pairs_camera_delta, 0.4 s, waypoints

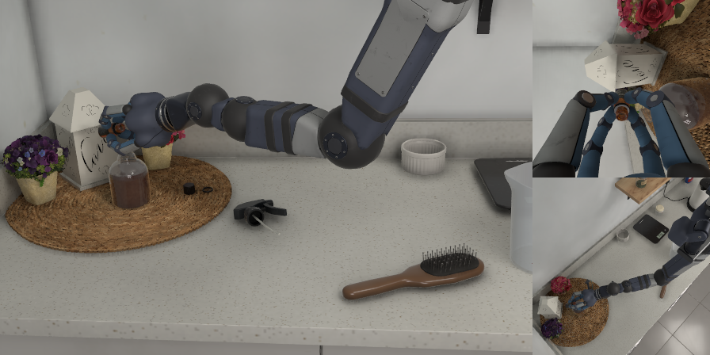R -277 -90 1348, -73 10 67, -21 91 -37, 19, tips 0 -16 146, 17 0 146, 0 18 147, -17 0 146. Base. Camera 609, -4 -91 -41

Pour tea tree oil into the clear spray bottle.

position x=-2 y=+1 z=+1 rotation rx=+1.4 ry=-0.7 rz=+1.4 grip=-15 thumb thumb_x=+0 thumb_y=+9 thumb_z=-4 index index_x=-12 index_y=+2 index_z=-6 middle middle_x=+1 middle_y=-13 middle_z=-6 ring ring_x=+12 ring_y=-2 ring_z=-6 | base forward=+0 left=+0 turn_left=+0.0
